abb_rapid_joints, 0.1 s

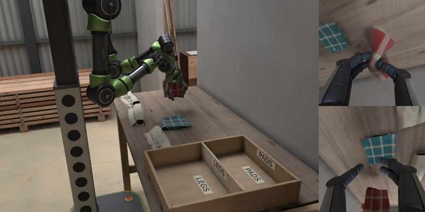R joints -24 -14 128 -22 -70 -142, 435 -106 181, 16 11 -98, -97 22 -13, 36, tips 0 -27 145, 12 26 147, -12 26 147. L joints -20 5 117 -41 -105 -109, 496 135 218, 12 -5 -99, 43 90 0, 6, tips 0 14 144, 12 -9 146, -12 -9 146. Torso joints 772. Base. Camera -29 -1527 685, 23 91 -35, 96 -26 -4
T_ROB_R: MoveAbsJ [-24.1,-14.3,127.6,-22.5,-70.2,-141.6], vmax, fine, tool0;
T_ROB_R: g_MoveTo 36.1;
T_ROB_R: Set_thumb [0.0,-27.2,145.1];
T_ROB_R: Set_index [11.5,25.9,146.8];
T_ROB_R: Set_middle [-11.5,26.1,146.9];
T_ROB_L: MoveAbsJ [-20.2,4.7,116.8,-40.7,-104.8,-109.1], vmax, fine, tool0;
T_ROB_L: g_MoveTo 6.1;
T_ROB_L: Set_thumb [0.0,13.9,144.4];
T_ROB_L: Set_index [11.5,-9.4,145.6];
T_ROB_L: Set_middle [-11.5,-9.2,146.3];
Set_torso [771.7];
Set_base [0.0,0.0,0.0];

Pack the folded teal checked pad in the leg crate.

T_ROB_R: MoveAbsJ [-23.9,-14.3,127.6,-22.4,-70.1,-141.7], vmax, fine, tool0;
T_ROB_R: g_MoveTo 36.4;
T_ROB_R: Set_index [11.5,26.4,146.1];
T_ROB_R: Set_middle [-11.5,26.0,146.9];
T_ROB_L: MoveAbsJ [-20.4,4.7,116.7,-40.7,-104.8,-109.1], vmax, fine, tool0;
T_ROB_L: g_MoveTo 0.0;
T_ROB_L: Set_thumb [0.0,1.7,139.3];
T_ROB_L: Set_index [11.5,-0.1,141.7];
T_ROB_L: Set_middle [-11.5,1.7,141.6];
Set_base [-0.3,0.5,0.0];
